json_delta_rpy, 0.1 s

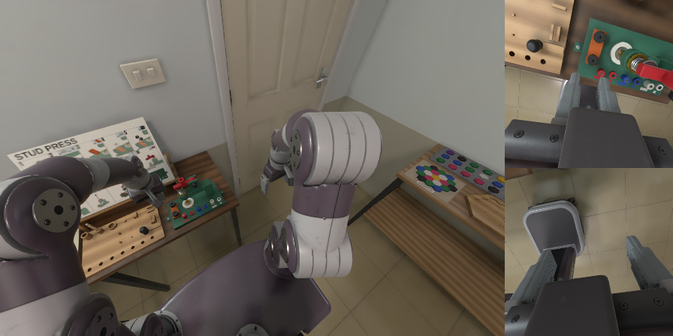R 276 -309 195, 0 0 -100, 0 -100 0, 94. L 459 103 176, 17 1 -99, 9 -100 0, 24. Base. Camera 7 -40 742, 54 -33 -77, -52 -86 0

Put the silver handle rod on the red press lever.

{"left": {"position": {"x": 4.1, "y": 23.5, "z": -4.7}, "rotation": {"roll": -0.1, "pitch": -0.8, "yaw": 0.8}}}
